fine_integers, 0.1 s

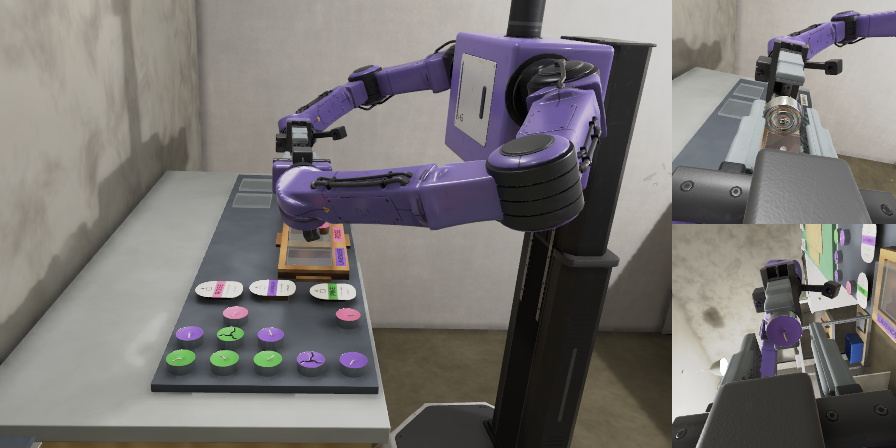R 457 25 187, 0 100 0, 0 0 -100, 48. L 458 73 188, 0 -100 0, -100 0 0, 35. Base. Camera 493 1081 454, -10 -93 -36, -100 9 4
45716,2512,18677,-15699,12,-30,4838,45821,7256,18782,12090,-12063,12127,3542,0,0,0

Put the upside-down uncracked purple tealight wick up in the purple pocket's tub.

45921,4308,18663,-15703,5,-30,4838,45789,7285,18777,12091,-12066,12123,3231,1,-1,-2
